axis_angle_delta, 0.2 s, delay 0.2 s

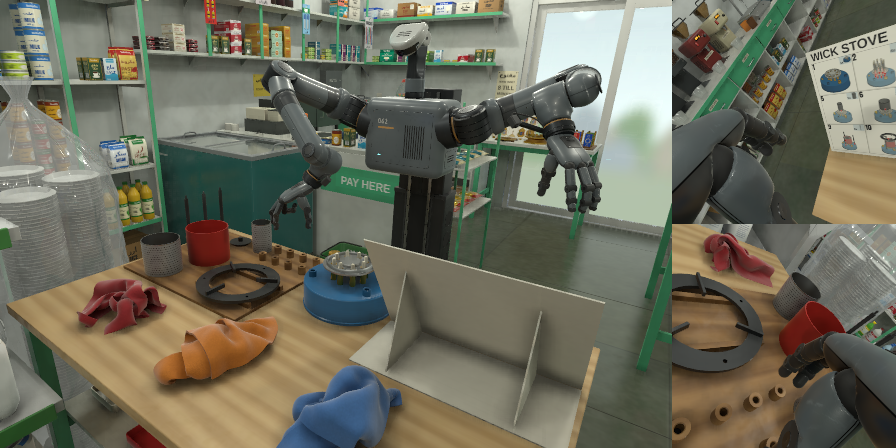R 477 -171 143, 0 0 -100, 61 -79 0, 79, tips 17 -1 123, 28 94 125, 6 94 124, -13 40 66. L 399 522 332, 0 0 -100, -70 -71 0, 96, tips 17 13 122, 29 -106 123, 6 -107 125, -18 -107 121. Camera 1417 636 579, -78 -53 -33, -57 82 2

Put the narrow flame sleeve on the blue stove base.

right position: -1.5 -9.8 0.2; rotation: -0.05 0.07 1.00 5.4; gripper: 7.9; thumb: 0.0 0.0 0.0; index: 0.0 0.0 0.0; middle: 0.0 0.0 0.0; ring: 0.0 0.0 -0.1
left position: 0.0 0.0 0.0; rotation: 0.92 -0.29 0.27 0.1
